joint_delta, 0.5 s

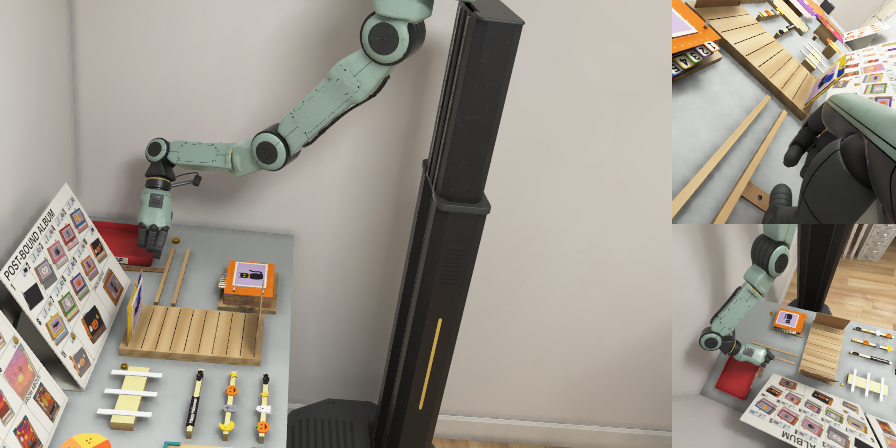R joints 26 32 46 36 -96 -123, 584 -116 54, 7 6 -100, -6 100 5, 11, tips 22 35 129, 23 78 131, 8 52 89, -13 48 80. Torso joints 745. Base. Camera 316 1598 1071, -9 -88 -46, -99 4 12

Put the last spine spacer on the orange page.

R500493527501485511501t500499500i500500500m500500500r500500500 T463 B500500500
